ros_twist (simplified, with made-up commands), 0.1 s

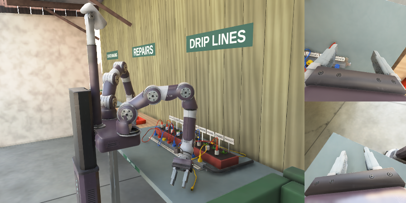R 205 -431 57, -59 -43 -69, -59 81 -1, 47. L 323 433 156, 0 0 -100, 0 100 0, 94. Base. Camera -346 -1278 636, 44 88 -17, 89 -46 -4

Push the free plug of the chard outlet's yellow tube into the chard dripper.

right_twist: {linear: {x: 0.008, y: 0.000, z: -0.032}, angular: {x: -0.18, y: 0.26, z: 0.20}}
right_gripper: {position: 0.047}
left_twist: {linear: {x: 0.000, y: 0.000, z: 0.000}, angular: {x: 0.00, y: 0.00, z: 0.00}}
left_gripper: {position: 0.094}
cmd_vel: {linear: {x: 0.000, y: 0.000}, angular: {z: 0.00}}
